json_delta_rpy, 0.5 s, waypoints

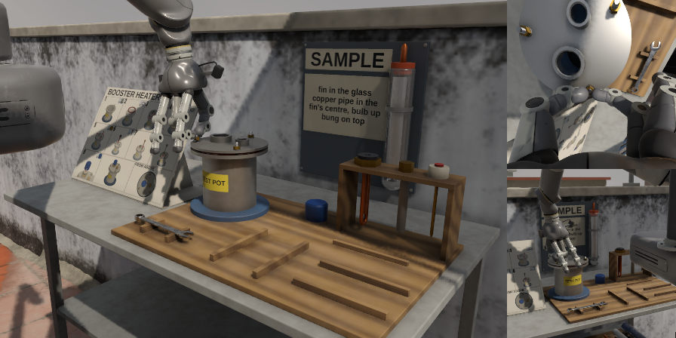R 591 282 185, 10 -13 -99, -94 -33 -6, 5, tips 0 -17 159, 30 109 169, 0 11 160, -30 110 169. Base. Camera -30 -565 385, 67 70 -26, 72 -69 0

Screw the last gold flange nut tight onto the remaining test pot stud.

{"arm": {"position": {"x": 1.4, "y": -1.0, "z": -1.0}, "rotation": {"roll": -4.9, "pitch": 7.5, "yaw": 38.6}, "grip": 0.09, "thumb": {"thumb_x": 0.0, "thumb_y": -4.2, "thumb_z": 0.0}, "index": {"index_x": 0.0, "index_y": 1.6, "index_z": -1.3}, "middle": {"middle_x": 0.0, "middle_y": 4.5, "middle_z": 0.3}, "ring": {"ring_x": 0.0, "ring_y": 1.2, "ring_z": -1.2}}, "base": {"forward": 0.1, "left": 0.0, "turn_left": 0.0}}
